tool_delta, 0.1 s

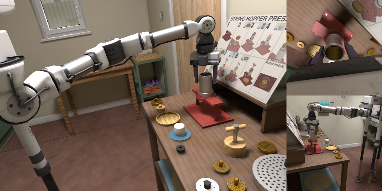R 221 302 763, 1 100 0, 88 0 -47, 63. Base. Camera 467, -6 40 92, 99 15 0

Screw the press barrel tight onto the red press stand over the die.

R500500500499500443500 B500500500
